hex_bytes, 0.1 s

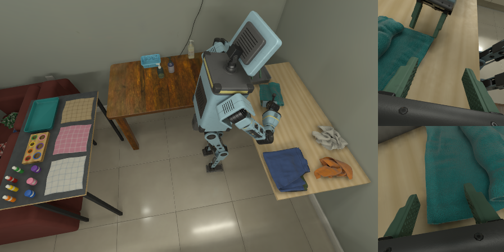R 624 1351 1135, 7 59 80, 100 -2 -7, 65. L 541 1229 1306, 13 60 -79, -99 0 -16, 65. Base. Camera 2207, -3 83 55, 100 4 0

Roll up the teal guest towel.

7F27E684F7F78088086937DD803801800800800692800800800
